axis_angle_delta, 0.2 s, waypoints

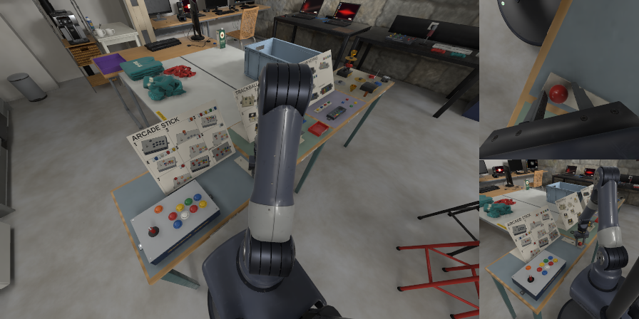R 367 -214 22, -1 0 -100, 57 82 0, 50. Camera 7 113 711, 55 -33 -77, -51 -86 0

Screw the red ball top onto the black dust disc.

position: -0.1 0.0 0.0; gripper: 4.3
